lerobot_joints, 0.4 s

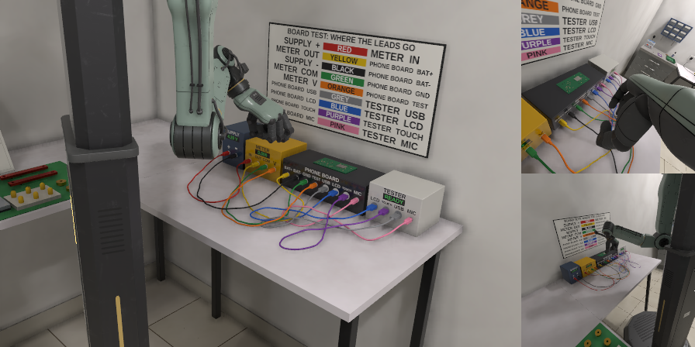R joints -64 -6 118 -43 -112 105, 360 244 187, 21 15 -96, 60 -80 1, 18, tips 22 30 129, 23 83 130, 7 53 90, -13 48 80. Torso joints 801. Base. Camera -195 -1003 643, 36 85 -38, 93 -38 3
{"j1.pos": -64.3, "j2.pos": -5.5, "j3.pos": 118.2, "j4.pos": -43.3, "j5.pos": -112.2, "j6.pos": 105.0, "grip.pos": 16, "thumb_x.pos": 22.1, "thumb_y.pos": 30.0, "thumb_z.pos": 129.1, "index_x.pos": 22.7, "index_y.pos": 82.5, "index_z.pos": 130.3, "middle_x.pos": 7.5, "middle_y.pos": 52.6, "middle_z.pos": 89.7, "ring_x.pos": -13.2, "ring_y.pos": 48.3, "ring_z.pos": 79.8, "t1.pos": 800.6, "forward.pos": 0.0, "left.pos": 0.0, "turn_left.pos": 0.0}

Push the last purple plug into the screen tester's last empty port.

{"j1.pos": -78.1, "j2.pos": -6.2, "j3.pos": 115.5, "j4.pos": -43.7, "j5.pos": -111.3, "j6.pos": 114.8, "grip.pos": 16, "thumb_x.pos": 22.2, "thumb_y.pos": 29.3, "thumb_z.pos": 129.1, "index_x.pos": 22.6, "index_y.pos": 82.3, "index_z.pos": 130.3, "middle_x.pos": 7.4, "middle_y.pos": 52.7, "middle_z.pos": 89.9, "ring_x.pos": -13.3, "ring_y.pos": 48.7, "ring_z.pos": 79.0, "t1.pos": 800.7, "forward.pos": 0.1, "left.pos": 0.0, "turn_left.pos": 0.0}
